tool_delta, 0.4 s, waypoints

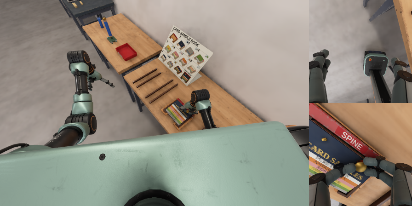R 242 711 274, 0 100 0, 98 0 -20, 14, tips 0 -17 129, 12 13 131, -12 14 130. L -364 588 410, 0 100 0, 99 0 12, 126, tips 0 75 145, 12 -74 147, -12 -74 147. Base. Camera 1609, 0 90 44, 100 0 0

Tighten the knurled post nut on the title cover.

R500500500499500562504t500498500i500502500m500502500 L500500500500500500500 B500500500
